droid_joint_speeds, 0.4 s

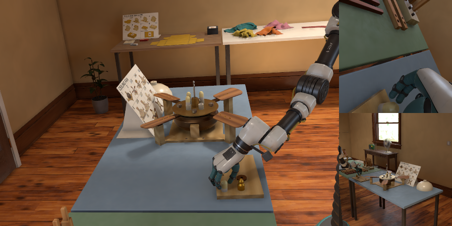R joints 41 8 38 -27 -52 33, 612 -399 810, -13 -23 -97, 87 -49 0, 30, tips 15 24 124, 24 70 125, 6 69 125, -10 40 66, -22 39 60. Torso joints 400. Base. Camera 1527 149 1524, -71 -59 -38, -61 79 -9

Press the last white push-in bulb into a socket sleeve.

[0.00, 0.00, -0.02, -0.01, 0.01, 0.01, 0.73, 0.000, 0.012, 0.000, 0.001, -0.012, 0.001, 0.003, -0.010, 0.002, 0.000, 0.000, 0.000, 0.000, 0.000, 0.000, 0.000, 0.000, 0.000, 0.000]
